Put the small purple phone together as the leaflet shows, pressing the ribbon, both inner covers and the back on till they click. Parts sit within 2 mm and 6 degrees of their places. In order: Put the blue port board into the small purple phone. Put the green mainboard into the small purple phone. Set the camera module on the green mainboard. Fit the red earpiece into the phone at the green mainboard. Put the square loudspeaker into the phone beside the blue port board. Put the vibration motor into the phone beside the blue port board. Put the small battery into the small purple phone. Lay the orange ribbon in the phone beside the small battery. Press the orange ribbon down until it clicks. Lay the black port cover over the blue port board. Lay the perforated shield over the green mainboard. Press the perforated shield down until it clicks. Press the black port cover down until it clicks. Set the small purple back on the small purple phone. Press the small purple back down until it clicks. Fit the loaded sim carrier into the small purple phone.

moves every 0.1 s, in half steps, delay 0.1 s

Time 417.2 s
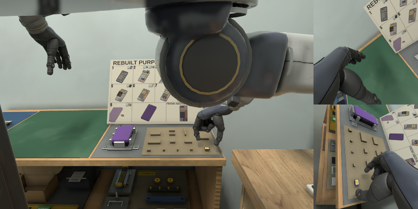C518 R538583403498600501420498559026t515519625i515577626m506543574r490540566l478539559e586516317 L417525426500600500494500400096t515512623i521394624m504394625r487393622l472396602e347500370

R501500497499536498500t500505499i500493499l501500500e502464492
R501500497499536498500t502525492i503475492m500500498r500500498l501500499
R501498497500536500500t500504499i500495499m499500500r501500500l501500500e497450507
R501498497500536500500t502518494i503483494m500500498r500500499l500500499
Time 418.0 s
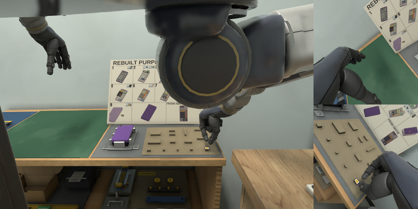C518 R538583402500600501462499593003t516533623i516560624m506543574r490540566l479539559e585497318 L417525426500600500494500400096t515512623i521394624m504394625r487393622l472396602e347500370

R502500499500536500500
R502498499500536500500
R502498499500536500500e503548501
R502498499500536500500
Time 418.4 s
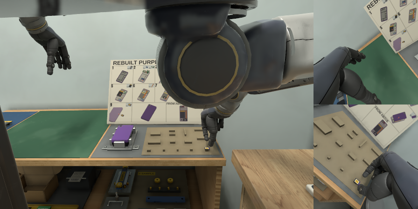C518 R538583402500600501488499599009t515529624i515563625m506544574r490540566l479539559e586505316 L417525426500600500494500400096t515512623i521394624m504394625r487393622l472396602e347500370

R499498498500526500500
R499498498500514500500
hold
hold
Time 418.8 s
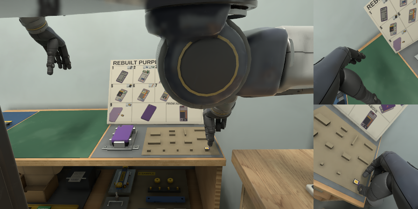C518 R539582402500600501508499600009t515529624i515564625m506544574r490540566l479539559e586512316 L417525426500600500494500400096t515512623i521394624m504394625r487393622l472396602e347500370

R499508498
R499518498
R499522498500498500500
R498520497
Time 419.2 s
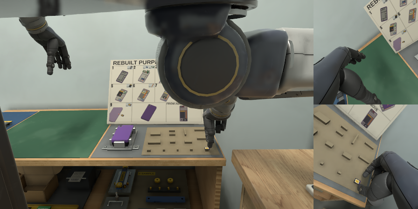C518 R539585402500600501509499600009t515529624i515564625m506544574r490540566l479539559e586513316 L417525426500600500494500400096t515512623i521394624m504394625r487393622l472396602e347500370

R499518496
R501514497
hold
R500502500
